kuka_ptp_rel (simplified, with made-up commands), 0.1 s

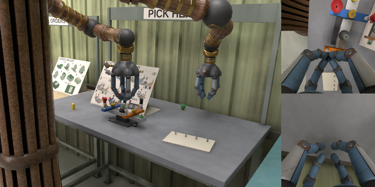R joints 48 79 -106 76 83 -72 -27, 766 -380 137, 0 0 -100, 54 84 1, 29, tips 0 -24 179, 25 0 179, 0 24 178, -25 0 179. L joints 7 69 -104 118 65 -89 -10, 363 -141 163, 0 1 -100, 57 82 1, 14, tips 0 18 177, 16 0 177, 0 -16 177, -17 1 177. Torso joints 532. Base. Camera -524 -940 507, 76 60 -26, 63 -78 3

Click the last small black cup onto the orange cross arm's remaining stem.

L: PTP_REL {A1 -0.46, A2 -0.34, A3 -0.14, A4 -0.69, A5 -0.34, A6 0.25, A7 -0.09}
L: GRIP(0.2)
